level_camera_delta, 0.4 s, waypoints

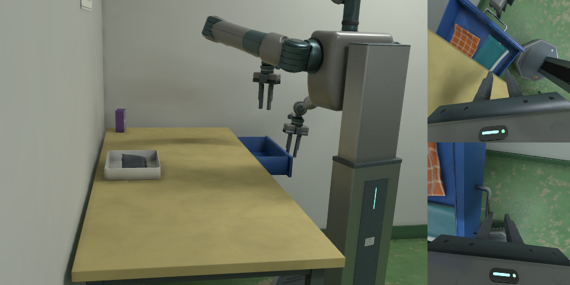R 443 668 2448, -12 99 -2, 98 12 17, 32. L 265 382 2276, -1 100 0, 82 1 -57, 34. Base. Camera 708, 1 24 97, 100 -4 0

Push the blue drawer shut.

R383499476500499502502 L499500500 B500500500
